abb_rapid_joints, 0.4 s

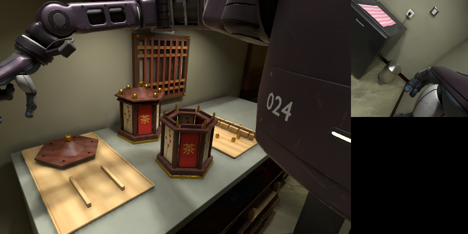R joints 103 82 -112 108 93 -42 -7, 466 -317 282, 3 2 -100, 86 51 3, 36, tips 12 15 104, 20 64 105, 5 63 105, -8 34 56, -17 33 50. Torso joints 845. Base. Camera 253 112 446, -23 -90 -37, -97 22 6
MoveAbsJ [103.2,82.0,-112.4,108.3,92.9,-41.8,-6.6], vmax, fine, tool0;
g_MoveTo 36.0;
Set_thumb [12.5,14.8,104.5];
Set_index [19.6,63.6,105.3];
Set_middle [5.4,63.2,105.0];
Set_ring [-8.0,34.1,55.7];
Set_little [-17.5,33.1,49.7];
Set_torso [844.5];
Set_base [0.0,0.0,0.0];

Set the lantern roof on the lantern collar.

MoveAbsJ [103.1,82.2,-112.4,108.4,92.9,-41.8,-6.7], vmax, fine, tool0;
g_MoveTo 35.9;
Set_thumb [12.6,14.6,104.4];
Set_index [19.5,64.1,105.3];
Set_middle [5.3,63.3,104.9];
Set_ring [-8.0,34.1,55.1];
Set_little [-17.2,33.1,49.7];
Set_torso [799.1];
Set_base [0.2,0.1,0.0];
